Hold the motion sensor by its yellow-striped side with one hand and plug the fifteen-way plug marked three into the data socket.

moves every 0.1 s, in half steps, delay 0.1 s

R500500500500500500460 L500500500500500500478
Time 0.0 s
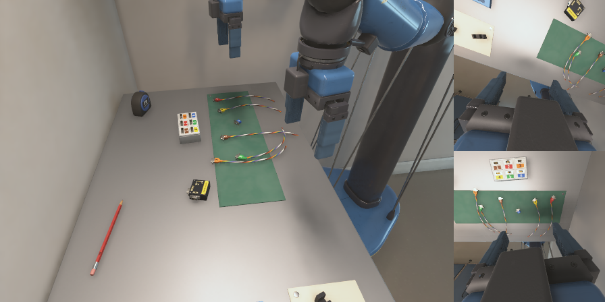C540 R504571446500600500471500596094e563538494 L537575350500600500471500596094e598541395

R498498494499502502460 L496498499500502500500
R497496482500504506460 L491494496501504502500
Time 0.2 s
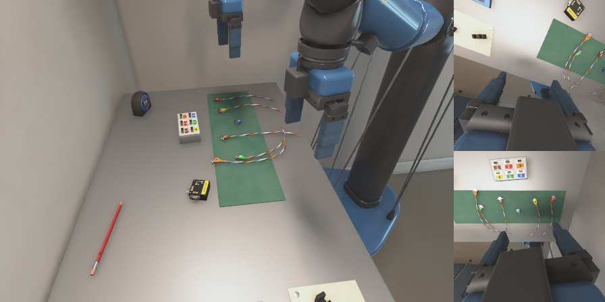C540 R504571446500600500471500596094e563538494 L537575350500600500471500596094e598541395

R494492462499508513500 L481488491499508504500
R489490443498512521460 L469484484500512506500
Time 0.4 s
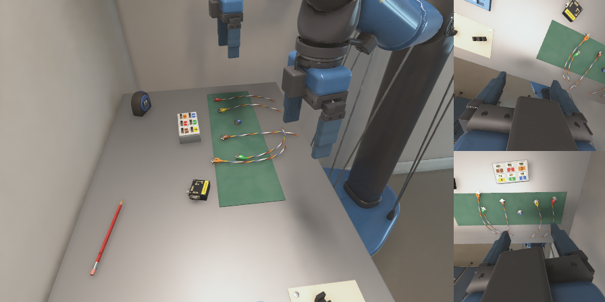C540 R503571443496600500473499596079e563538493 L535574349499600500473500596094e597541395

R487488429499514525465 L460482482500516508500
R485488423499514527500 L457480481498518509500
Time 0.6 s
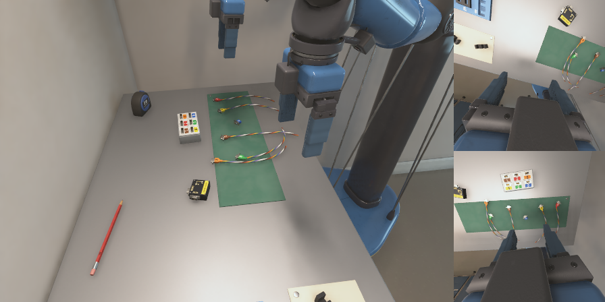C540 R502570436487599499478498598050e564537490 L531572348497600500479499598081e595539393

R485486421497516528500 L457478481498518509500
R485484423495516528500 L457478481500518508500
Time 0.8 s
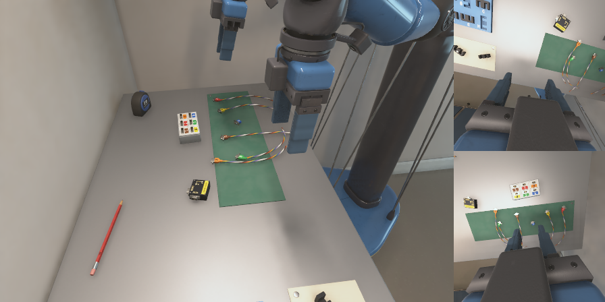C540 R500568427477597500484496599036e564535485 L526570345493600500486499599072e592537391

R486484425495516528500 L455478481498516509500
R486484425497516528500 L456478483498516509500
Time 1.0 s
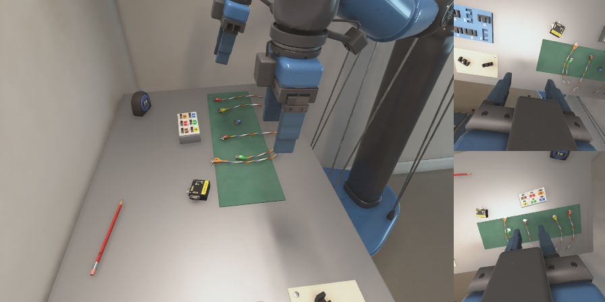C540 R498567418467594501491496600036e565533480 L521567343490600501492499600072e589535389

R485484423498516530500 L458478483501518510500
R485484423498516530500 L459478480501518510500
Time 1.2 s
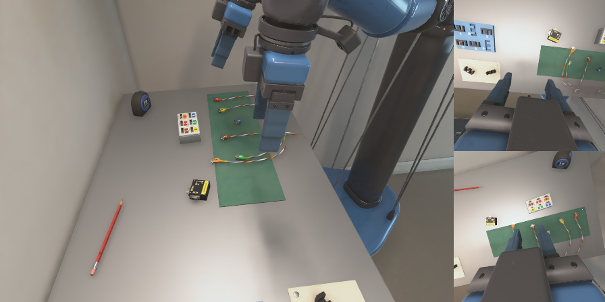C540 R497565410457590503498496600036e565529475 L516565341487599501499499600072e586532387

R486484425497514528500 L457478481498516509500
R487484429497514526500 L460480482498516509500
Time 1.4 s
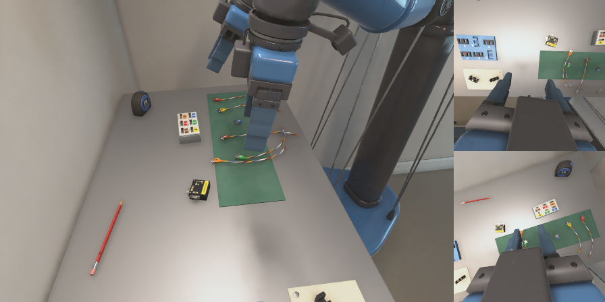C540 R495563401448585505505497600036e566525468 L511563339484599502506499600072e583529384

R489486443496512522500 L468484488500514506500
R492490463498508515500 L479488493499508504500
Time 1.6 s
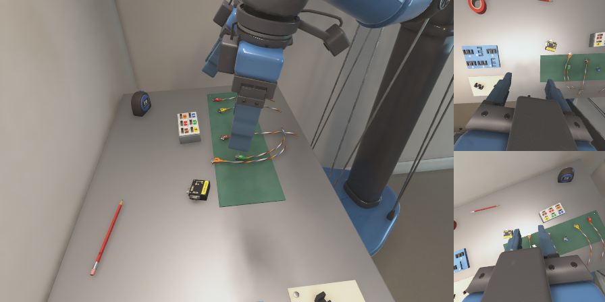C540 R493562394440580507510498599036e566519462 L507561337481598503512499599072e580526382

R497494482498504509500 L489492497499504502500
hold
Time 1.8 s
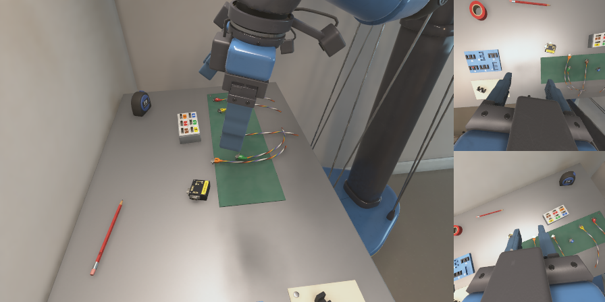C540 R492561390437577509513499599036e566514457 L505560336480598503515500599072e579524381

L499498502
hold
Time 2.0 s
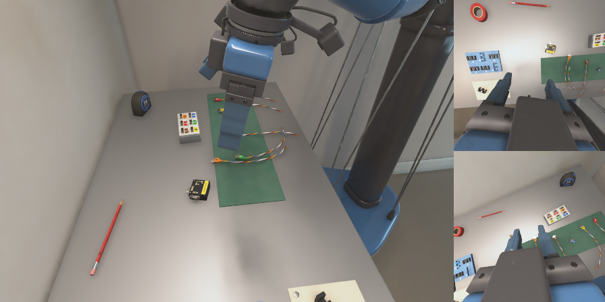C540 R493561390436576508513500599036e566513457 L505560336480598503515500599072e578524381

hold
R500502500 L502502499
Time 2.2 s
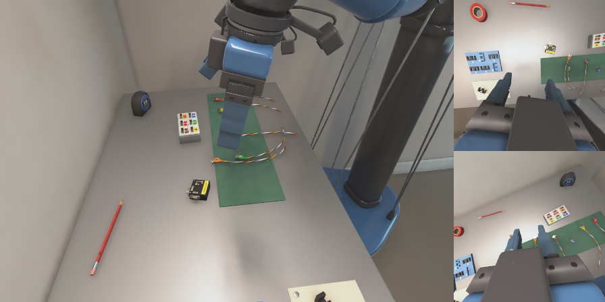C540 R493561390436576508513500599036e566513457 L505560337480598503515500599072e578524381

R500510500e499508498 L502510499e502512499
R500522500e499520498 L500522500e500524500
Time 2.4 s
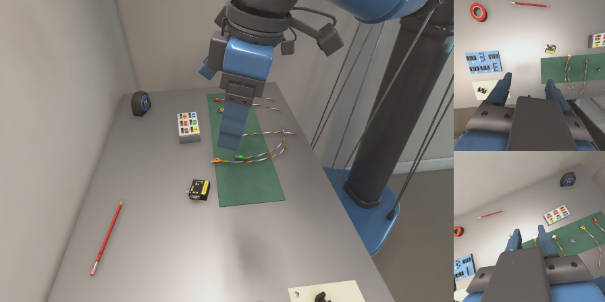C540 R493561390436577508513500599036e566513457 L505560337480598503515500599072e578524381

R500532500e499532498 L500532500e499534498
R500540500e499538498 L500538500e500540500
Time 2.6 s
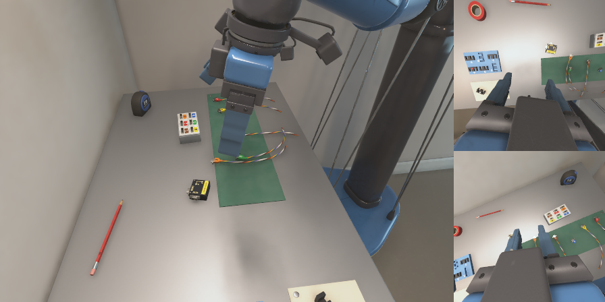C540 R493564390436577508513500599036e566516457 L505563337480598503515500599072e579526381

R500548500e499538498 L500548500e502542501
R500548500e499536498 L500548500e502542501
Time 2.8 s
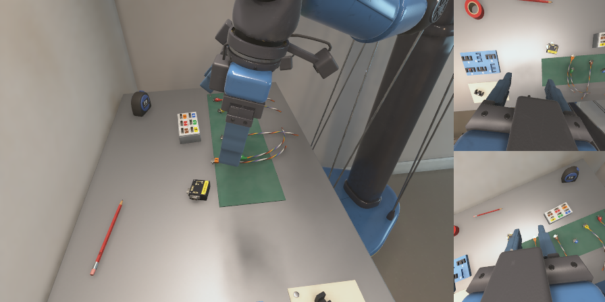C540 R492570390436577508513500599036e566520457 L505568336480598503515500599072e579531381

R501540502e499538498 L500540500e500540500
R501536502e500538500 L500536500e500540500
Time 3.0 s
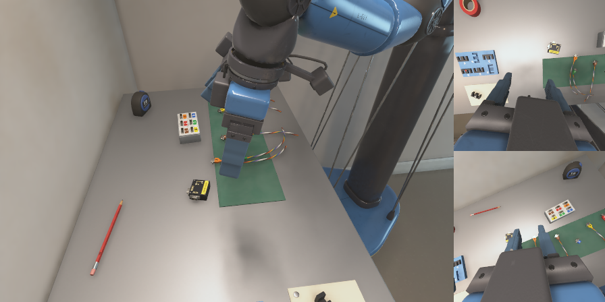C540 R492575390436577508513500599036e566524457 L505574336480598503515500599072e579535381

R502536501e500538500 L500534500e500538500
R502534499e499536498 L501534502e500538500
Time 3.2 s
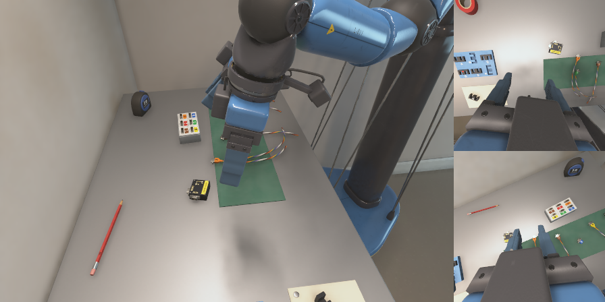C540 R492579390436577508513500599036e566528457 L505578336480598503515500599072e579539381

R500536500e499536498 L500536500e500540500
R500538500e499538498 L500538500e500540500
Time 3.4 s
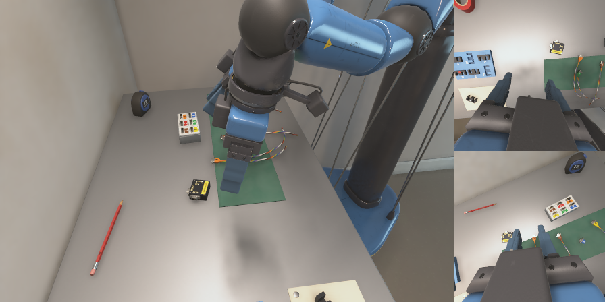C540 R493583390436577508513500599036e566533457 L505582337480598503515500599072e579544381

R501540502e500540500 L500538500e500540500
R500536500e500538500 L500536500e500540500
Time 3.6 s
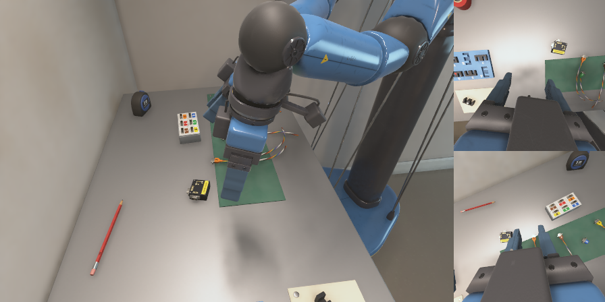C540 R492588390436577508513500599036e566537457 L505586336480598503515500599072e579548381

R500536500e499538498 L500538500e500540500
R501538502e499538498 L500538500e500540500
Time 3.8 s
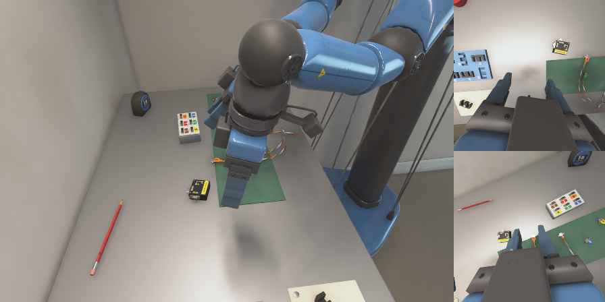C540 R492592390436577508513500599036e566541457 L505591336480598503515500599072e579552381

R501538502e500538500 L502538501e502540499
R500536500e499536498 L502536501e502540499
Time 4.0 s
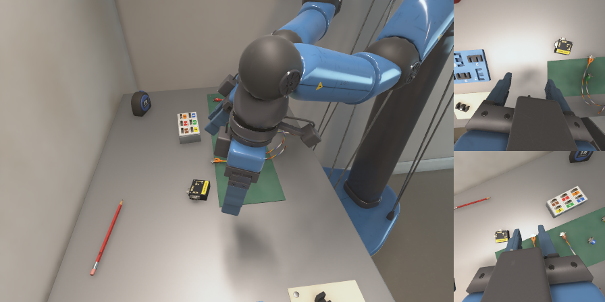C540 R492596390436577508513500599036e566546457 L505595336480598503515500599072e579557381

R500538500e499538498 L500536500e500538500
R502536499e500538500 L500536500e499538498
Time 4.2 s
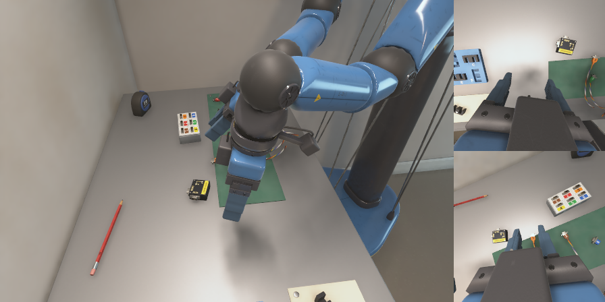C540 R492600390436577508513500599036e566550457 L505599337480598503515500599072e579561381

R502536501e500538500 L500536500e500538500
R500536500e500536500 L500534500e500538500
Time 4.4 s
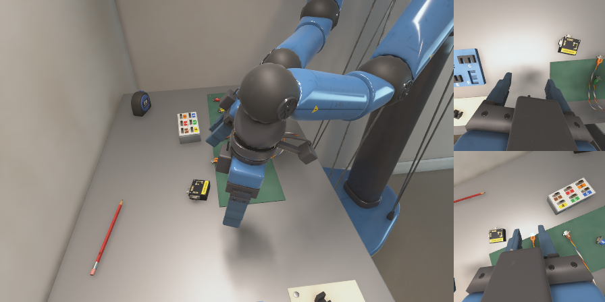C540 R493605390436577508513500599036e566554457 L505603336480598503515500599072e579565381

R500532500e499538498 L500530500e499538498
R500520500e500536500 L500522500e498534499
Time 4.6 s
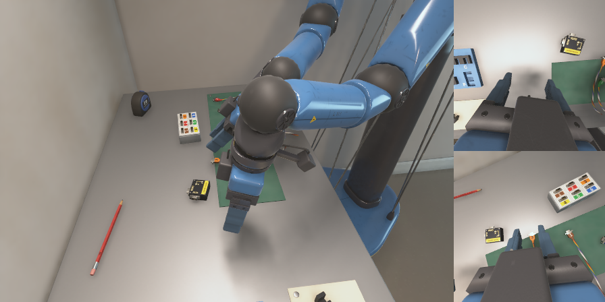C540 R492609390436577508513500599036e566558457 L505607336480598503515500599072e579569381

R501510502e500520500 L501510502e499518498
Re500504500 L501502502e500504500
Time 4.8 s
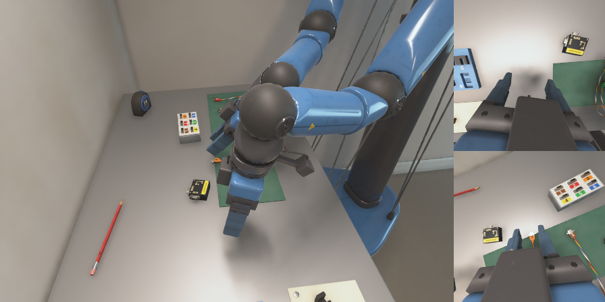C540 R492611390436577508513500599036e566563457 L505609336480598503515500599072e578573381

hold
hold
